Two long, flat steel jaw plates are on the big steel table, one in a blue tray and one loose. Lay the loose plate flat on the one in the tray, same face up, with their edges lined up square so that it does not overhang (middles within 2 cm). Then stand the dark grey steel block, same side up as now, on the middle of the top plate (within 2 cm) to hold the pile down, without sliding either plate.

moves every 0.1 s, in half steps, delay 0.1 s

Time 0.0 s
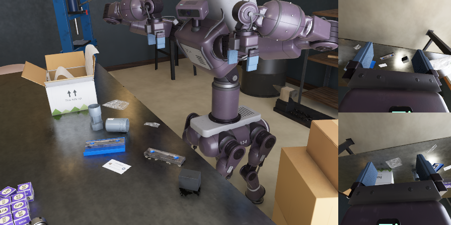C525 R482581605501600499545499411094e423548668 L562580505500600501546500411094e642560526

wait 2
L499502498
L498504496501502502500
L497508495e499512494
L497510490504502503500e498516492
L493514488505502504500e497520490
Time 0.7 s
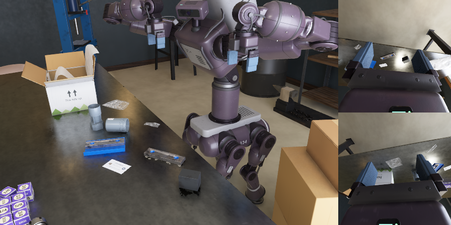C525 R482581605501600499545499411094e423548668 L562581504499600501545501411094e642561526

L492518486505504504500e497522490
L490522485503506505500e496526489
L489524483506506506500e495528487
L487526480506506506500e490532482
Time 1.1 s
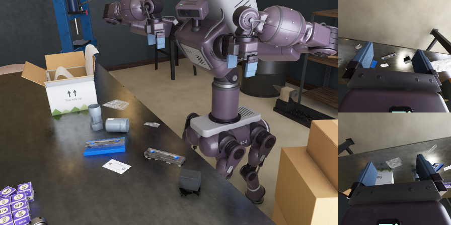C525 R482581605501600499545499411094e423548668 L560584502496600504542505410094e641565524

L484530479506508506500e489536481
L481534478507510508500e488536482
L478536478507510508500e484540479
L475538475507510508500e480542477
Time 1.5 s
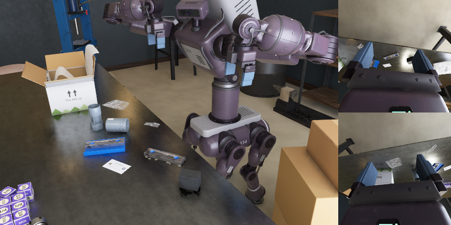C525 R482581605501600499545499411094e423548668 L557590498492599509537511408094e639572520

L469540476505510509500e478542476
L467542477504512507500e475542475
L465544478506514506500e472542474
L460548477506514506500e467540473
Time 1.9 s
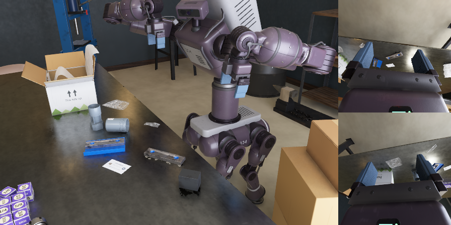C525 R482580605501600499545499411094e423548668 L551598493488598513529517406094e635581515

L458548478504516507500e465540474
L455546481504516507500e462540473
L453546480503516505500e459536472
Re499502498 L448546481500518504500e455532472
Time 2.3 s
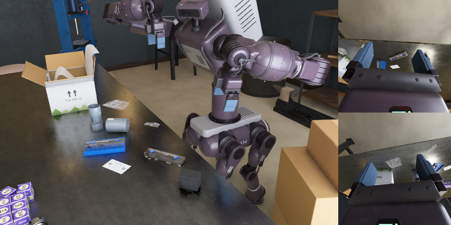C525 R482580605501600499545499411094e423548668 L543608488485597519518521404094e628589510

L446546482500518504500e451532473
L446542484500518504500e454530475
L447542486499518503500e449524473
L445542487496520502500e450520475
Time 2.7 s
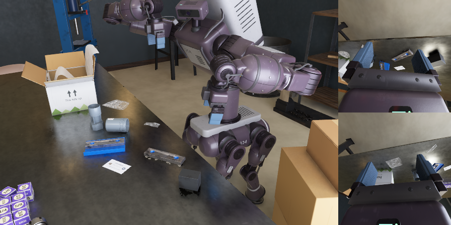C525 R482580605501600499545499411094e423548668 L533617484485597521505522403094e618595504

L444540485496520502500e451516477
L447534486495520503500e449512478
L449530487494518501500e450512480
L448530488493518499500e451512481
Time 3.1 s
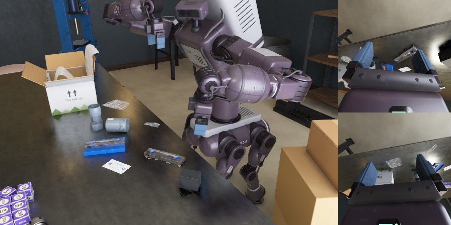C525 R482580605501600499545499411094e423548668 L522625482487597521491520402094e608598499

L449528487493518499500e451504481
L454524487493518499500e455500484
L458520487492516498500e457496485
L460518486492516498500e458496487
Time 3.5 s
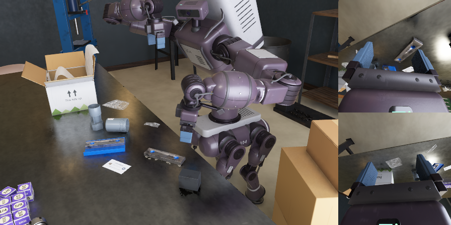C525 R482581605501600499545499411094e423548668 L512631479491598518479515403094e598599495

L462518485490516499500
L464514485490514499500
L469510485490514499500e467490491
L473508485492512498500e470486491
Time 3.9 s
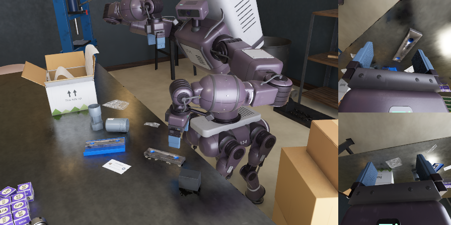C525 R482581605501600499545499411094e423548668 L504634476494599512469510405094e590599493

L475506484491512496500e473486492
L478506485491510496500e476488493
L479504487492510498500e477490495
L483502486493508499500e482492496
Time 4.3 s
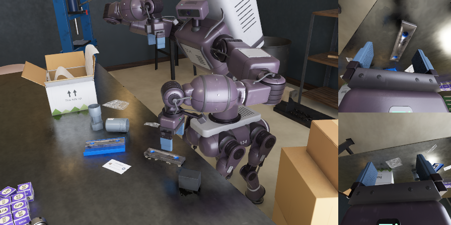C525 R482581605501600499545499411094e423548668 L499636472497600507461505408094e584596491

L487500489495508498500e482494496
L490502490495506498500e486492496
L490502490495504498500e489492497
L493498492495504498500e492492498
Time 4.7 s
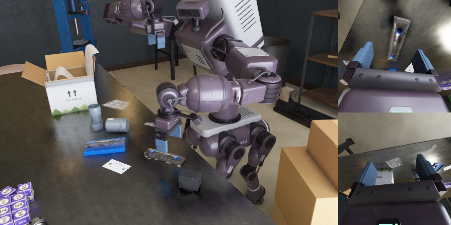C525 R482581605501600499545499411094e423548668 L496636470499600503456502410094e580595490

L495498496e493494499
L496500497
hold
hold
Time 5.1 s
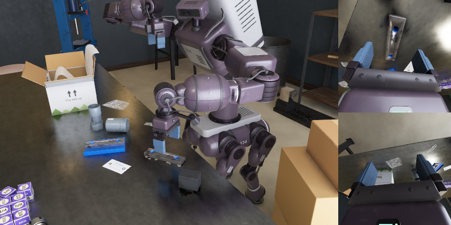C525 R482580605501600499545499411094e423548668 L495636469500600500455500411094e579593490

L500500500
hold
hold
L489518509500502500491
L479536516499500498482
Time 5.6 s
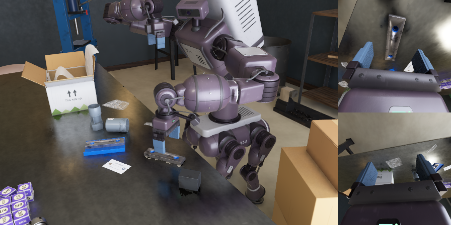C525 R482581605501600499545499411094e423548668 L495636469500600500455500411094e579594490

L479550516
L487550509500500500473
L496544505
L499534503
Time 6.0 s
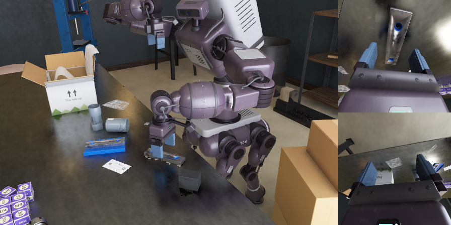C525 R482581605501600499545499411094e423548668 L491645471501600500455500411070e575600490

L500520500
hold
hold
hold
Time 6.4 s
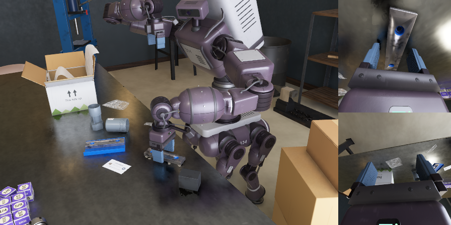C525 R482581605501600499545499411094e423548668 L491650471500600500454500411067e575602491

L500498500500500500487
L500498500500500500460
L500498500500500500460
L500498500500500500460
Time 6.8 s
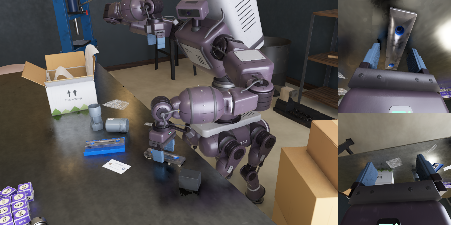C525 R482581605501600499545499411094e423548668 L491649471500600500454500411067e575602491

hold
L500500500500500500460
L500500500500500500460
L500496500
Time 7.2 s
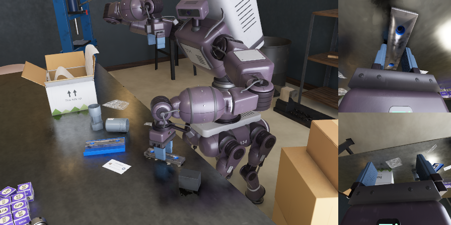C525 R482581605501600499545499411094e423548668 L491649471500600500454500411038e575602491

L502478499
L498452501500498500500
L486426503498492501500
L469418510498484501500
L447434516500476500500
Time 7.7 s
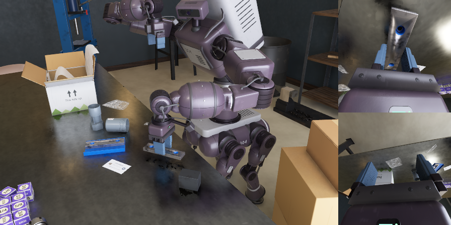C525 R482580605501600499545499411094e423548668 L490642472500600500456500410038e575599490

L429458521500470500500
L420480524500466500500
L417488523500466500500
L418494525500466500500
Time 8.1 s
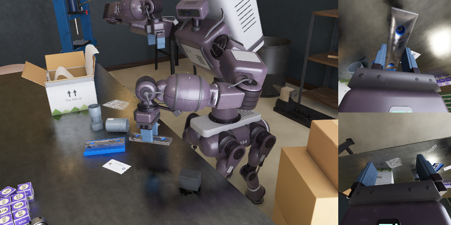C525 R482581605501600499545499411094e423548668 L478632475500600500475500403038e561601490

L416498526498466501500
L416502526498466501500e418512518
L418502525500466500500e422496516
L426500523501474502500e429492516
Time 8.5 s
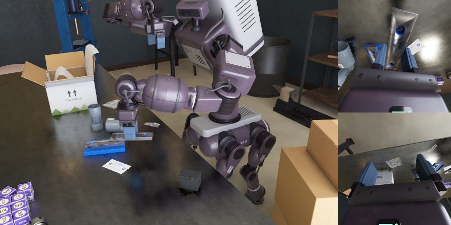C525 R482581605501600499545499411094e423548668 L461633480500600499499499400038e544605493

L437500519501482502500e439496518
L463498511
L487498505500496500500
L500498500
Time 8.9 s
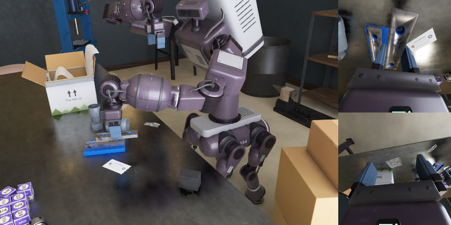C525 R482581605501600499545499411094e423548668 L448633484500600500514500401038e532604497

hold
L500496500
L488500511
L465506531
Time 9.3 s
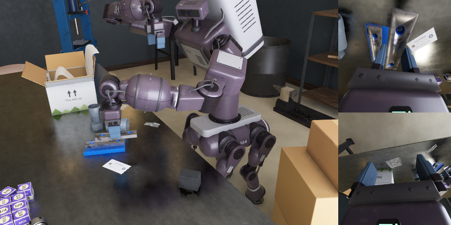C525 R482581605501600499545499411094e423548668 L448634484500600500514500401038e531604497

L443516550
L433526557
L443534550498500501500
L461540533
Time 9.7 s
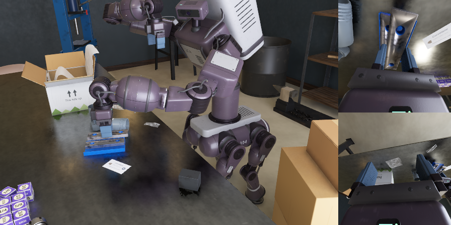C525 R482581605501600499545499411094e423548667 L437638493500600500514500401038e522607501

L481538515
L494530506
L501520502500500500527
hold
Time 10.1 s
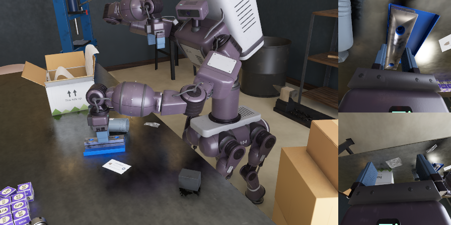C525 R482581605501600499545499411094e423548668 L433646496500600499514499401038e518610505

L502502499
L500502500
L500502500
hold
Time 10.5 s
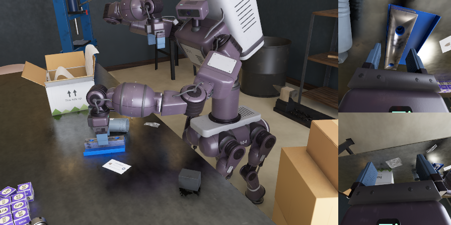C525 R482581605501600499545499411094e423548668 L433647496500600499514499401065e518611505

hold
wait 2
L504468498
L510438492
L534426470500504500500
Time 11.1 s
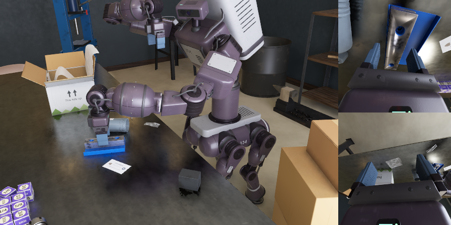C525 R482581605501600499545499411094e423549668 L433645496500600500514499401065e518611505

L562446447500508500503
L584472429500512500500e581476456
L589486426500516500505
L591494425502518499500
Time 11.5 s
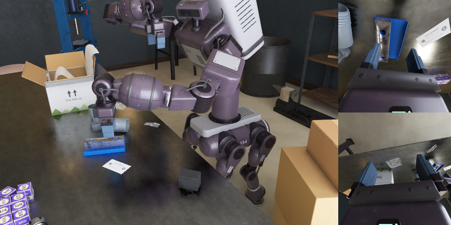C525 R482581605501600499545499411094e423548668 L444634487500600499509499400065e527605498

L591498425502518499500
L592502422500518500500
L591502425500518500503
L591500425500518500500
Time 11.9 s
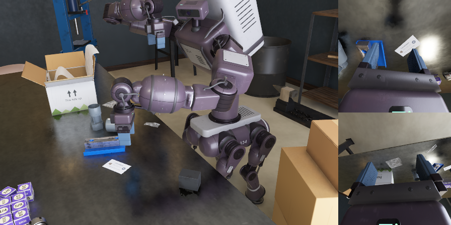C525 R482581605501600499545499411094e423548668 L462633472500600500497500400070e545601492

L591502425500518500500
L592504422500518500500
L591502425502516499504
L591502425502516499500
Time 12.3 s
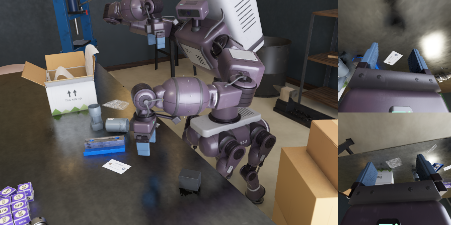C525 R482581605501600499545499411094e423548668 L481633456499600500484500401073e560596489

L591504425500518500500e554466498
L592506422499518498500
L589506426499516498503
L578508434500512500500
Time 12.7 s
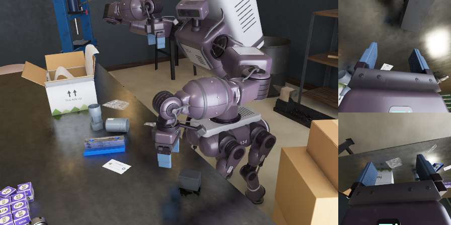C525 R482581605501600499545499411094e423548668 L500633441500600501472500404077e571590489

L566508445
L539504467
hold
hold
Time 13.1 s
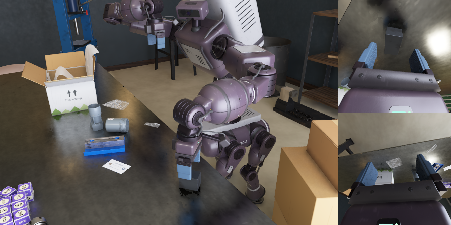C525 R482581605501600499545499411094e423548668 L513635430499600501466500406080e576588489

hold
hold
L500500500
L498500501
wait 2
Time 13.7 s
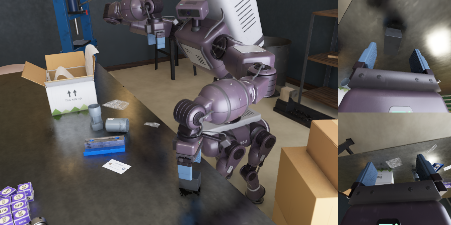C525 R482581605501600499545499411094e423548668 L513635430500600500466500406080e576588489

hold
L500522509500502500495
L499546514499502498489
L499562514499502498500
L498556505
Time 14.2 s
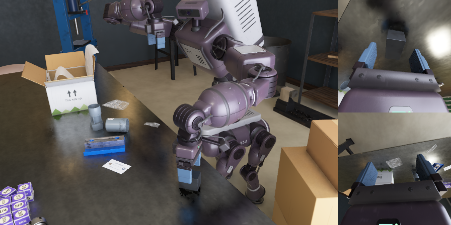C525 R482581605501600499545499411094e423548668 L513641432500600500466500406074e577590489

L501534502
L500512500
L500500500
hold
hold
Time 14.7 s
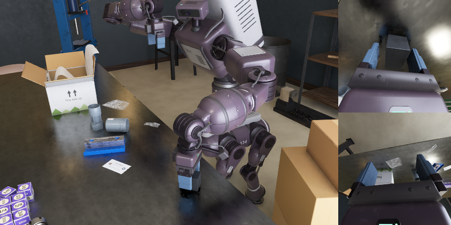C525 R482581605501600499545499411094e423548668 L513647432500600500465500406069e577593490

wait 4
L502500499
hold
hold
hold
L500500500500500500460
L500500500500500500460
L500500500500500500460
hold
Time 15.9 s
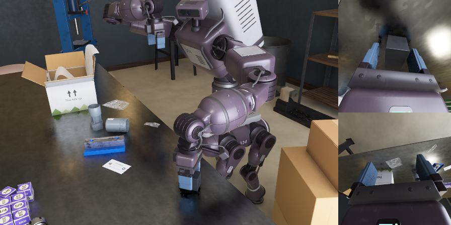C525 R482581605501600499545499411094e423548668 L513647432500600500465500406069e577593490

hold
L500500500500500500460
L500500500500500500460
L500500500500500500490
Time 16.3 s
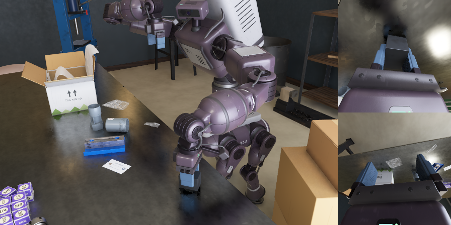C525 R482581605501600499545499411094e423548668 L513646432500600500465500406040e577593490

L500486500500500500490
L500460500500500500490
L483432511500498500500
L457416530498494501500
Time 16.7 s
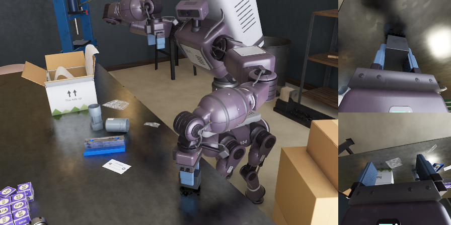C525 R482581605501600500545499411094e423548668 L512643432500600500465500406040e577592490

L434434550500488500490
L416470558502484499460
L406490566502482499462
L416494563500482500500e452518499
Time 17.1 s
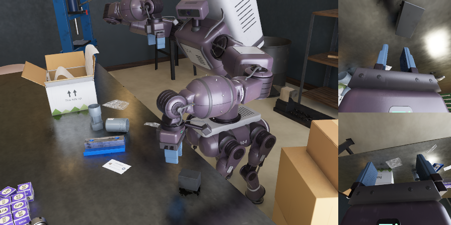C525 R482581605501600500545499411094e423548668 L499632442501600500474500403032e572590489

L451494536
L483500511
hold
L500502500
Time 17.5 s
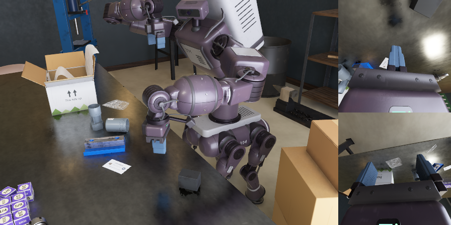C525 R482581605501600499545499411094e423548668 L490631449500600500480500402000e565592489

hold
L503500498500500500540
R500500500 L519502485500504500540
L539502467500508500540
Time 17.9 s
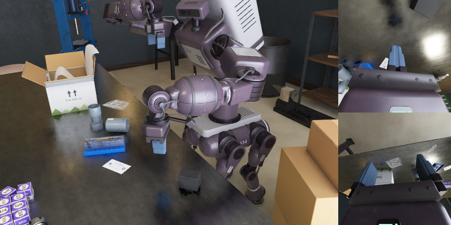C525 R482581605501600499545499411094e423548668 L490631448500600500480500402000e566592489

L558502452500512500540
L567504447500514500540
L568506446500516500540
L566508445500516500540
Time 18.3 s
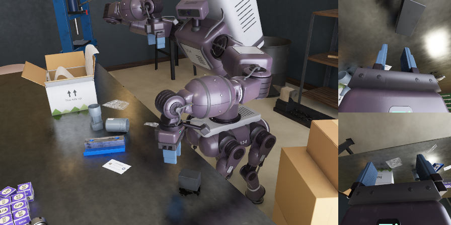C525 R482581605501600499545499411094e423548668 L502632439500600500471500404042e571590489

L558508452500512500531
L548506462500508500500
L527504478500506500500
L511502491
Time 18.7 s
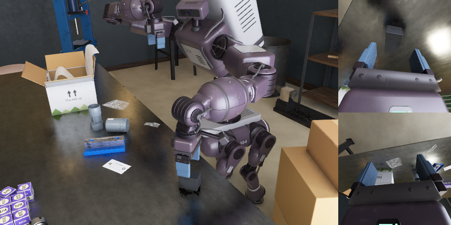C525 R482581605501600499545499411094e423548668 L513633430500600500464500407080e576588489

hold
hold
hold
L494520510500498500496
L492540518500498500493
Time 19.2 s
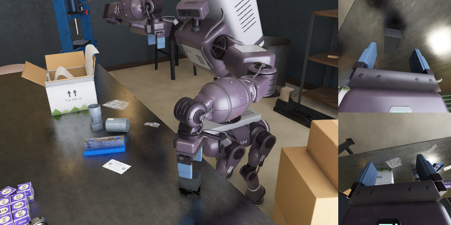C525 R482581605501600499545499411094e423548668 L513633430500600500463500407080e576588489

L493556516
L497554506500500500489
L499552503
L500544500
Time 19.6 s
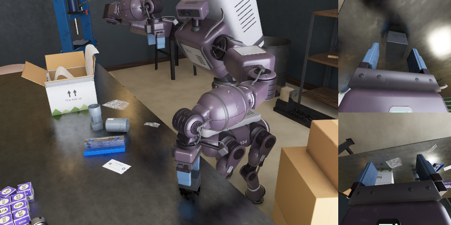C525 R482581605501600499545499411094e423548668 L512644432500600500464500407069e576592490

L500528500
hold
hold
hold
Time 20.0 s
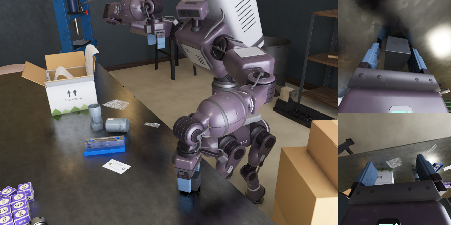C525 R482581605501600499545499411094e423548668 L512649432500600500464500407069e576595490

hold
L500500500500500500460
L500500500500500500460
L500500500500500500460
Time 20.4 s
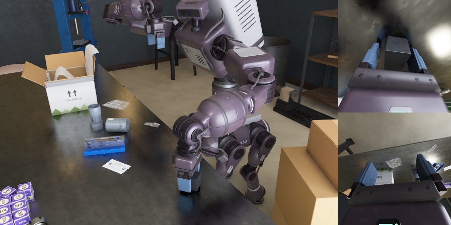C525 R482581605501600499545499411094e423548668 L512649432500600500464500407069e576595490

hold
L500500500500500500460
L500500500500500500460
L500498500500500500460
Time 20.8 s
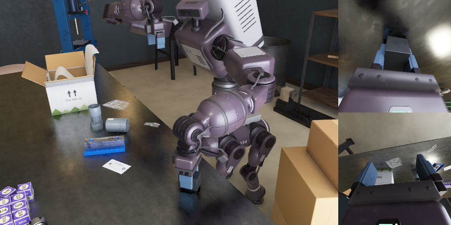C525 R482581605501600499545499411094e423548668 L512649432500600500464500407040e576595490

hold
L500496500
L500494500
L500486500
L500478500
L500468500
R501500502 L500464500
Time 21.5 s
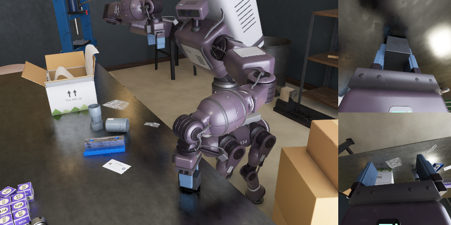C525 R482581605501600499545499411094e423548668 L512647432500600500464500407040e576594490

L500464500
hold
hold
hold
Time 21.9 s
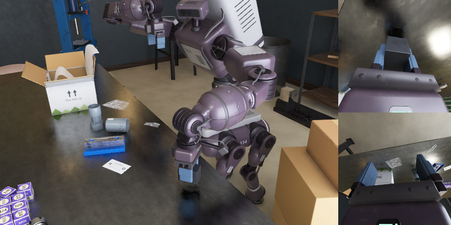C525 R482581605501600499545499411094e423548668 L512642432500600500464500407040e577592490

hold
L499468503e502480499
L492444507e499470498
L464440527498496501500e489478497
